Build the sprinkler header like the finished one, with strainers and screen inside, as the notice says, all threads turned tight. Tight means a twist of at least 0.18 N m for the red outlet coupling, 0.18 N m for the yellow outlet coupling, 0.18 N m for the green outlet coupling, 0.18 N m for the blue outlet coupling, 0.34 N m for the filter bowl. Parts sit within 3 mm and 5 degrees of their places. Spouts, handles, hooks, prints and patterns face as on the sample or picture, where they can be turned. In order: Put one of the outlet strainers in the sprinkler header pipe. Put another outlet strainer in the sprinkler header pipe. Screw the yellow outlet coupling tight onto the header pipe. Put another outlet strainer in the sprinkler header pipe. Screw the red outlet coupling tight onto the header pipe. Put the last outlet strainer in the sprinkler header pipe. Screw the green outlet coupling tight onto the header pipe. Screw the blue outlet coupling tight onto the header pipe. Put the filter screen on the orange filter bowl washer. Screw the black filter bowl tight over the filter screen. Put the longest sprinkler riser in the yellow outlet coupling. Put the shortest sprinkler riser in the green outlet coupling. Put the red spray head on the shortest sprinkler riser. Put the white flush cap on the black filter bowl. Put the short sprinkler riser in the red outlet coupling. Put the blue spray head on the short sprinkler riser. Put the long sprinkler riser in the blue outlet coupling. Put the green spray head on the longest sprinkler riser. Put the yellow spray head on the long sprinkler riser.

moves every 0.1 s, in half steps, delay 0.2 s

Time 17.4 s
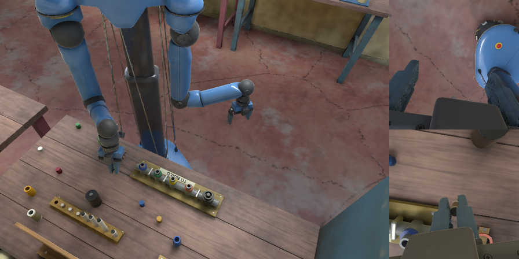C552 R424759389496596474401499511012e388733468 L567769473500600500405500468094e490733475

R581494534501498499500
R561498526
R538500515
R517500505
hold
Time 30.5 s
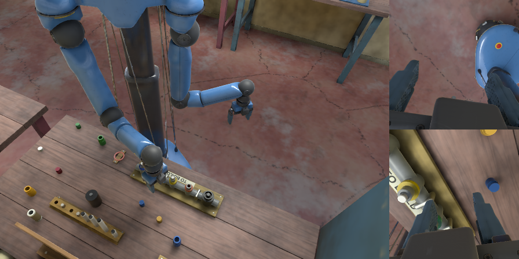C552 R466760371501600500434500424051e418720431 L567769473500600500405500468094e490733475

R398504465499478501500
R395504476499478501500
R394506486499476501500
R392508496500476500500
R393508507500476500500
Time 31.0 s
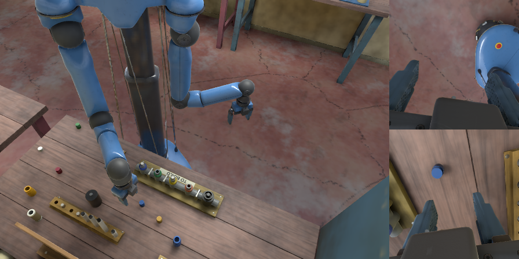C552 R439761359500600500452501412051e406722429 L567770473500600500405500468094e490733475

R393508513499476501500
R394508517499476501500
R394508517501476501500
R394510517501476501500
R394510517499478501500
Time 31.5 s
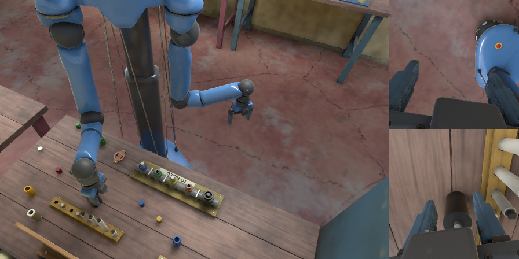C552 R409763361501600500474500403051e394727436 L567769473500600500405500468094e490733475

R394510517499478501500
R393510519500476503500
R394508517501476501500
R394508517500476500500
R394510517499476501500
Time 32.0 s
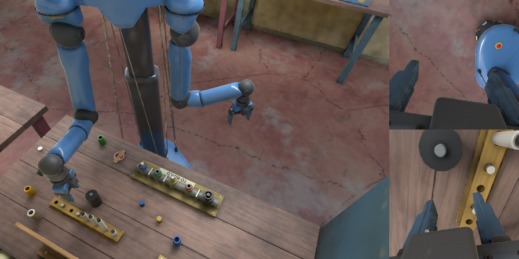C552 R379766366500600500496500400051e386730442 L567769473500600500405500468094e490733475

R394510517500476503500
R393510516501476501500
R394508517500478500500
R394508517499478501500
R407508516500480503500
